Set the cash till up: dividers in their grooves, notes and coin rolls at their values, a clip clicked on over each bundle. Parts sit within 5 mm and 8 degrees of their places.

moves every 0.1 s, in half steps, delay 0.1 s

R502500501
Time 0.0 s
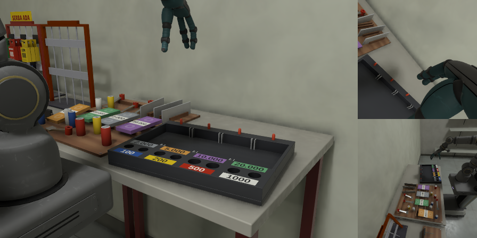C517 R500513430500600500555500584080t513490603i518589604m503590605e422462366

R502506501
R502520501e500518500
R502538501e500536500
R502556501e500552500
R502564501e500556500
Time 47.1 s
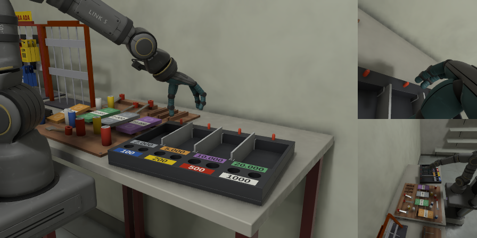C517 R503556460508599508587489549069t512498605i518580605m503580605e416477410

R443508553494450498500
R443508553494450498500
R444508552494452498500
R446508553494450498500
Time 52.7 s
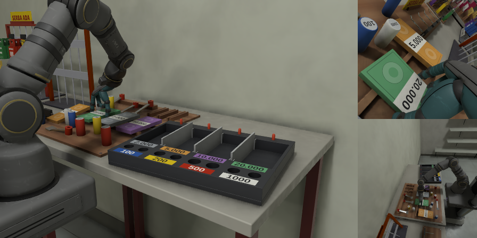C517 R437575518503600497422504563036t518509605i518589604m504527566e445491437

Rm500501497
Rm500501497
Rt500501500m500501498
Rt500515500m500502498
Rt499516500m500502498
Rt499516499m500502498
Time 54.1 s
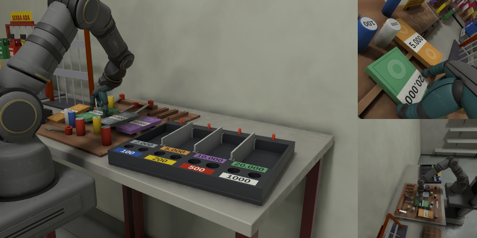C517 R437575518503600497422504563028t519522606i517595602m504530561e445491437

R501486498
R501468498
R503446499
R502432501
R500432500t501504498
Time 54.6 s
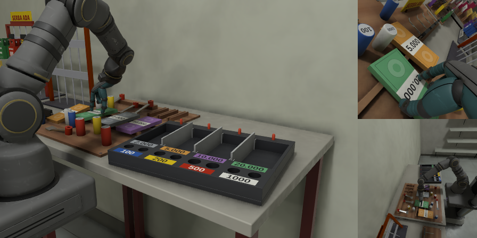C517 R437569518503600497422504562012t520534603i517586605m504530561e443489435

R500440500t501501500
R501462498
Rt501500500
hold
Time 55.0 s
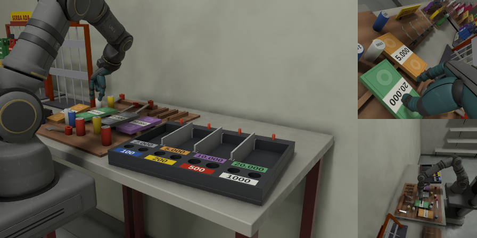C517 R437560518503600497422504563009t521536603i517585606m504530561e441487433

hold
R494516506500502500500t498495501i500496501m500500506
R486534510500506500500t491475502i501483500m499521538
R481548514500508500500t491470502i501489500m499543544
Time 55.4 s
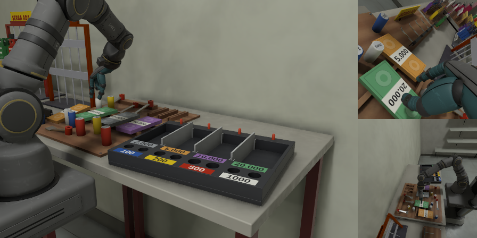C517 R437561518503600497422504563009t521534603i517582606m504530564e441488434

R483546515500508500500t493469501i501500499m499546535
R489532509t497479500i500509499m500531512
R495516504m500518501
Ri500503499
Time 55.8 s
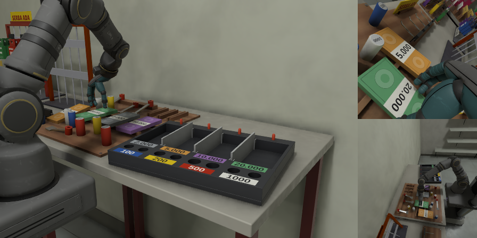C517 R434568520503600497425504566062t513501605i518579606m504573606e442489436

hold
hold
Rt506504500i500501501m500493500
Rt506511500i500501501m500484501
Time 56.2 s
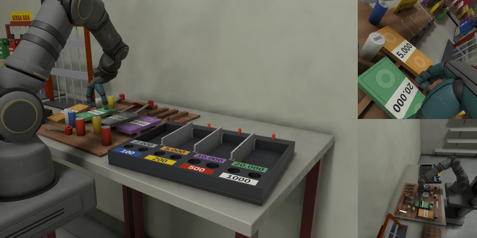C517 R434569520503600497425504566070t513498605i518580605m504581605e442489436

Ri500502501m499489503
Ri500506499m500481496
Ri500507498m500482495
Rm501482494
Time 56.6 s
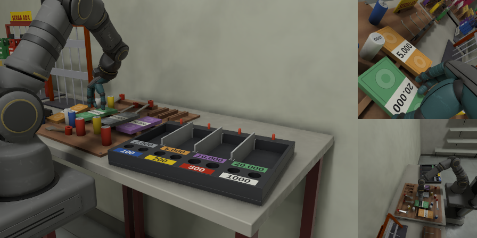C517 R434569520503600497425504566053t518508605i518585606m503562605e442489436

Rm501483492
Rm501484490
Rm500485489
Rm500487488
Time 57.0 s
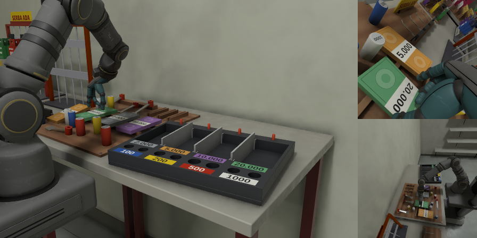C517 R434569520503600497425504566042t519509605i518587605m505540595e442489436

Rm500489487
Rm501490487
Rm500494488
Rm500497491
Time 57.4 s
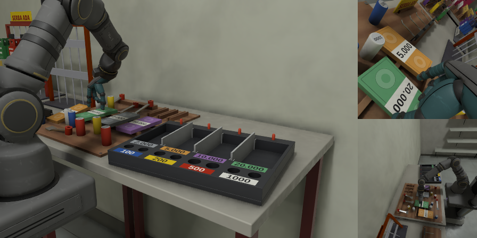C517 R434569520503600497425504566036t519509605i518587605m505527579e442489436

R500506500m500499496
R502518501m500500497
R502530501m500500497
R500536500
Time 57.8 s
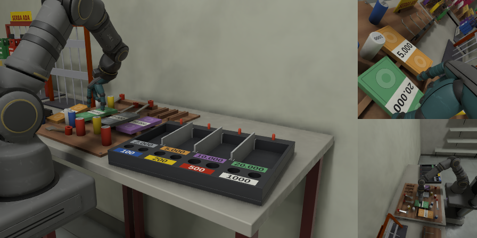C517 R434570520503600497425504566035t519509605i517588605m505525573e443490437

R500530500m500501497
Rm500501497
R501506498
Rm500501498
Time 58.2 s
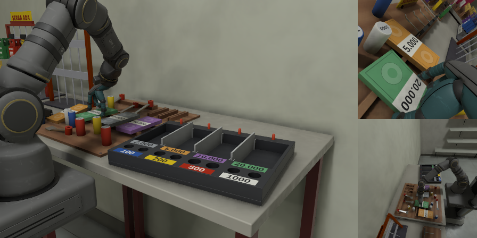C517 R434575521503600497425504566035t519509605i518588605m505526568e444491438

Ri500502499m500501497
hold
Rm500501498
Rt499514500m500501498
Rt498516500i501504499m500501498
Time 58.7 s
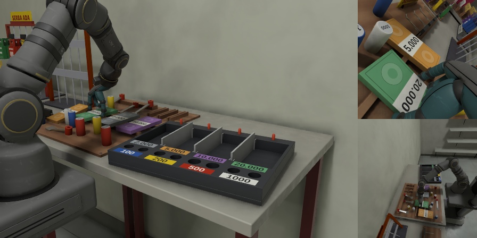C517 R434575520503600497425504566035t519510605i517587605m505527565e444491438

Rt497516499m500501497
Rt499516499i501504499m500502498
Rt502515498m500502497
Rt503515498i500496501
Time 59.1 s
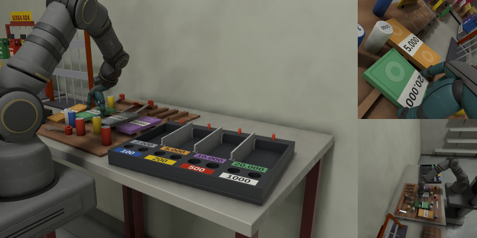C517 R434575520503600497425504566029t516521606i519596601m505529562e444491438

Rt503515497i499491504
Rt503515497
hold
hold
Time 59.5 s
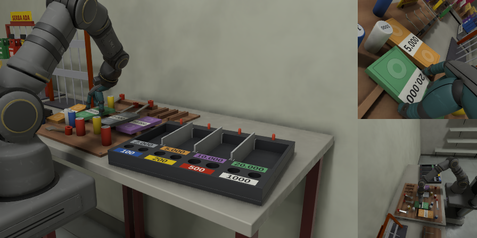C517 R434575520503600497425504566027t518524606i518597601m505530560e444491438

R502484501
R502468501
R501446498
R501432498
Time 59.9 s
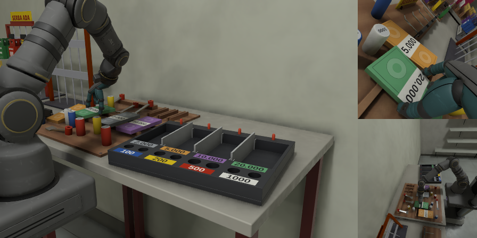C517 R434571521503600497425504566027t519524606i518597601m505530560e443490437

R501430498
R501438498
R501460498500502500500
hold
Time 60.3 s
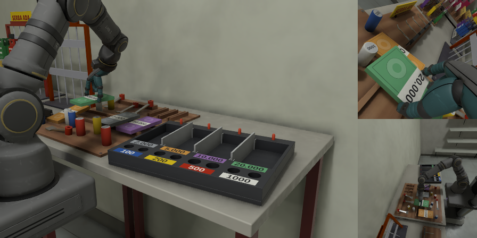C517 R434561520503600497425504566027t519524606i518597601m505530560e440487434

hold
hold
hold
B500497500
B499488500
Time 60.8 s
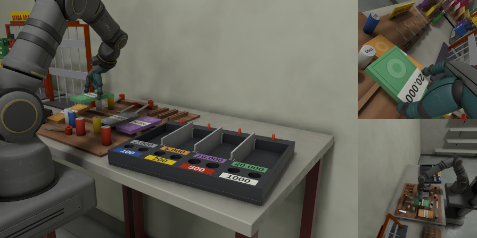C517 R434560520503600497426505567027t519524606i518597601m505530560e440487433

B497475500
B495461500
B494450500
B494441500
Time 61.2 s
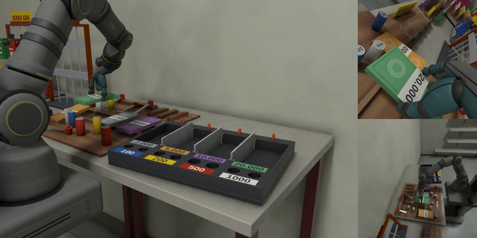C517 R442560512503600497425505567027t519524606i518597601m505530560e450487423

B493436500
B493434500
B493435500
B494439500
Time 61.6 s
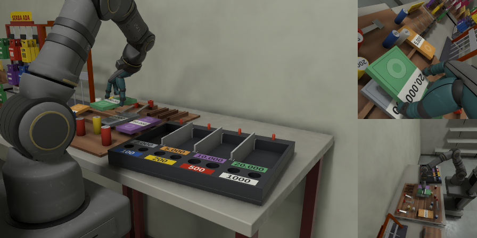C517 R460560493503600497426504567027t519524606i518597601m505530560e469487405

B494447500
B495457500
B496470500
B498483500
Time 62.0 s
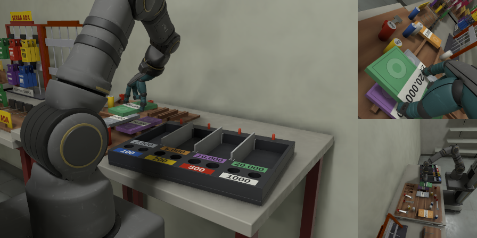C517 R475560478503600497426504567027t519524606i518597601m505530560e482487391

hold
hold
hold
hold
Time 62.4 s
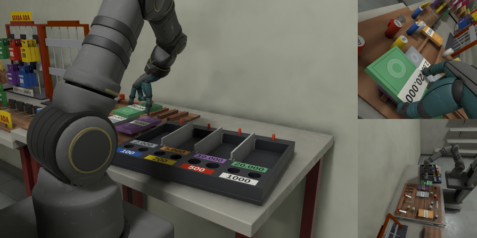C517 R477560477503600497425505567027t519524606i518597601m505530560e483487390

hold
R521498483498498499500
R544496467498498496500
R575494444496496492500
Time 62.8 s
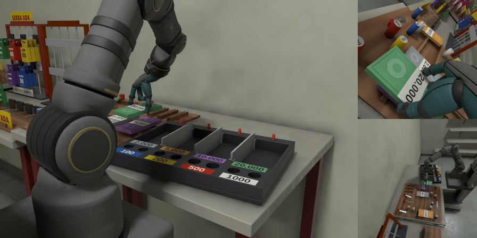C517 R478560476504600497425505566027t519524606i518597601m505530560e483487389

R595494429493494488500
R609494419492492487500
R612494414491492489500
R615494413491492489500
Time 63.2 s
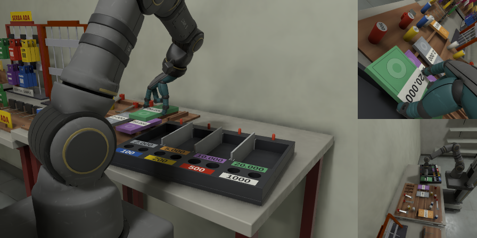C517 R494559465510599494424512563027t519524606i518597601m505530560e484485384

R612494414491492489500
R614492415489492488500
R614492415489492488500
R614492415489492488500
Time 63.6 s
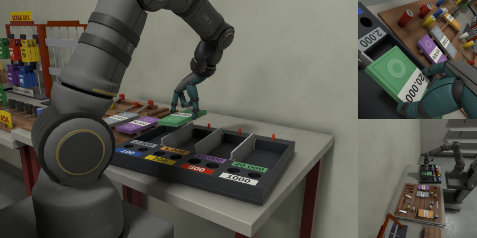C517 R513558450517598489422520559027t519524606i518597601m505530560e487485380

R614494415491492489500
R614494415491492489500
R614496415491494489500
R612498414489494488500
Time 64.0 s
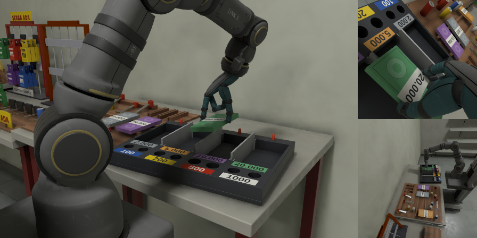C517 R533557436524596485421528554027t519524606i518597601m505530560e492486378

R607502418489494488500
R588512433492494490500
R564520451494496494500
R537518474
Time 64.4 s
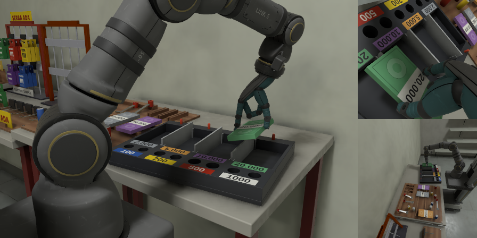C517 R550558423530593481421536550027t519524606i518597601m505530560e497490377

hold
R505502496499500497500
hold
hold
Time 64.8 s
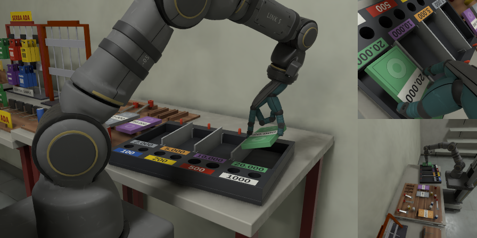C517 R554560421532593481421537549027t519524606i518597601m505530560e498490376

hold
R498508503501496498500
R497518505501492498500
R497530505501492498500
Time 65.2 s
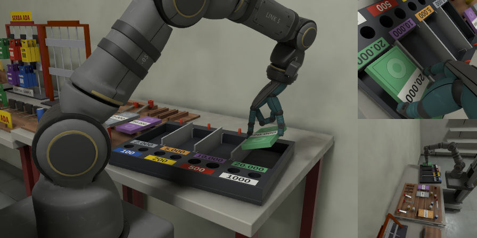C517 R553561421533593481421538548027t519524606i518597601m505530560e498490377

R499538504
R501544503
R500546500
R500540500
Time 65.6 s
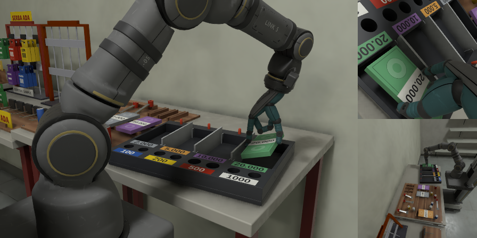C517 R553567422534592482420538546027t519524606i518597601m505530560e500492377

R500532500
R500520500
R500510500
hold
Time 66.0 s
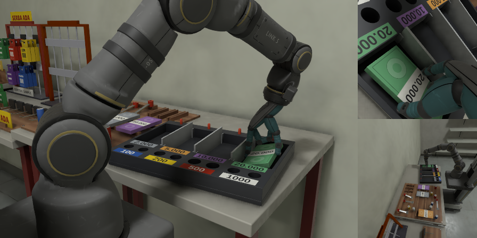C517 R553572422534592482420538546027t519524606i518597601m505530560e501493377

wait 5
R499500502
hold
hold
Rt505500500i501505497
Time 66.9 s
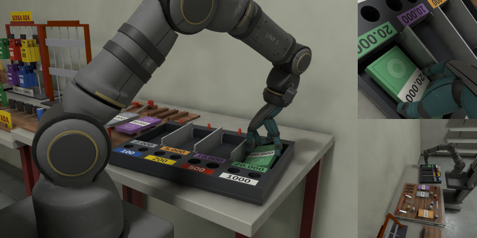C517 R553573422534592482420538546027t519524606i518597601m505530560e501493378

Rt507499499
Rt507499499
Rt505500499i502508495
Rt499500500
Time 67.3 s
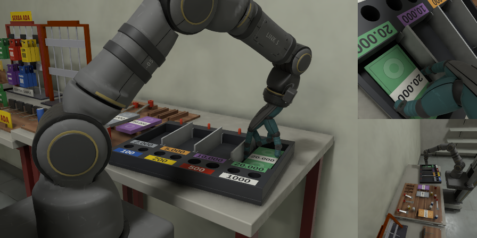C517 R553573422534592482420538546029t526523605i518599600m505530560e501493378

Rt496501500i501506496
Rt495501501i501504498
Ri501501500
Ri500497501
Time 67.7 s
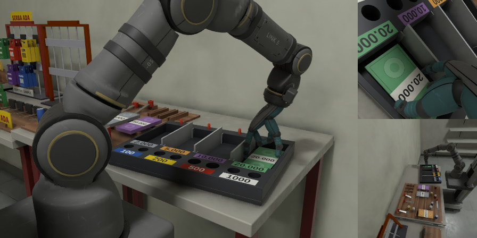C517 R553573422534592482420538546029t523524606i519600599m505530560e501493378

R497498501i500499501
hold
Ri500499501
Ri500501500
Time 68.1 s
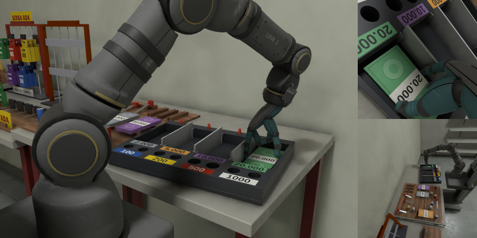C517 R553573422534592482420538546027t522524606i519598600m505530560e501492377

Ri500504498
R500494500
R500472500i501506497
R500444500i501509494
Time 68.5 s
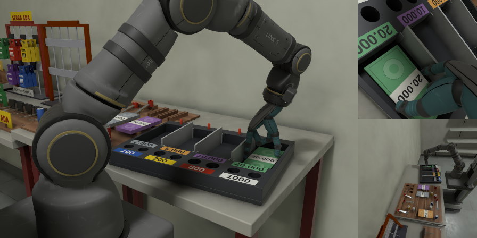C517 R553572422534592482420538546028t522524606i519599600m505530560e500492377

R500408500i501509494
R495386504i501512492
R478386519502500501500i501513491
R457404536502502504500i500507495
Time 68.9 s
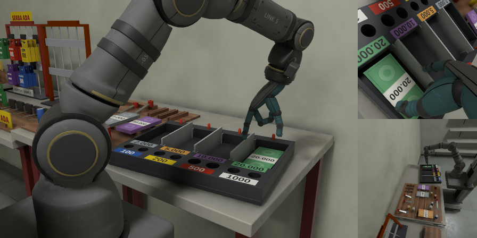C517 R552555423534592483420538546033t522524606i520610592m505530560e496489376

R432438558506504506500i499496503
R411468576506504509500i499492506
R400494585506504509500
R395510589506504509500i500496503
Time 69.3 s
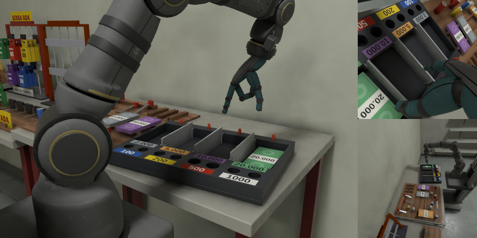C517 R539547433530594485419534549031t522524606i519605596m505530560e491486378

R394518591508506510500
R394520591508506510500
R395520589508506510500
R395522589508504510500
